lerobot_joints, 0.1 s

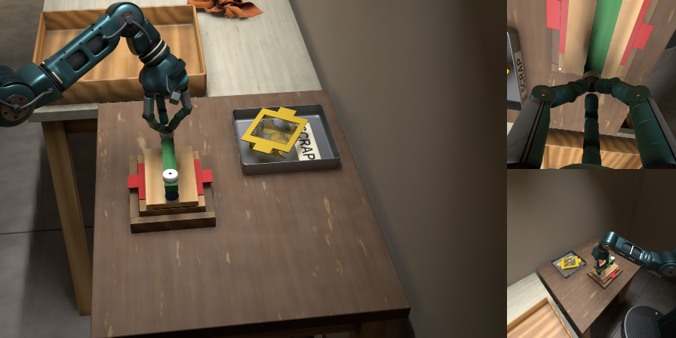R joints 3 28 85 -29 -85 -137, 568 -79 137, 0 0 -100, -62 78 1, 11, tips 0 -13 152, 12 7 152, -12 7 153. Torso joints 796. Base. Camera -142 -1124 1061, 52 56 -64, 75 -66 2
{"j1.pos": 3.3, "j2.pos": 28.1, "j3.pos": 85.4, "j4.pos": -28.5, "j5.pos": -85.3, "j6.pos": -136.6, "grip.pos": 7, "thumb_x.pos": 0.0, "thumb_y.pos": -13.2, "thumb_z.pos": 152.4, "index_x.pos": 12.0, "index_y.pos": 6.9, "index_z.pos": 152.4, "middle_x.pos": -11.9, "middle_y.pos": 6.9, "middle_z.pos": 152.6, "t1.pos": 795.8, "forward.pos": 0.0, "left.pos": 0.0, "turn_left.pos": 0.0}

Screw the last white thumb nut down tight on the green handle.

{"j1.pos": 7.0, "j2.pos": 24.5, "j3.pos": 91.5, "j4.pos": -10.9, "j5.pos": -77.3, "j6.pos": -164.8, "grip.pos": 7, "thumb_x.pos": 0.0, "thumb_y.pos": -13.8, "thumb_z.pos": 152.6, "index_x.pos": 12.3, "index_y.pos": 6.7, "index_z.pos": 152.3, "middle_x.pos": -11.7, "middle_y.pos": 7.3, "middle_z.pos": 152.6, "t1.pos": 795.9, "forward.pos": -0.1, "left.pos": 0.0, "turn_left.pos": 0.0}
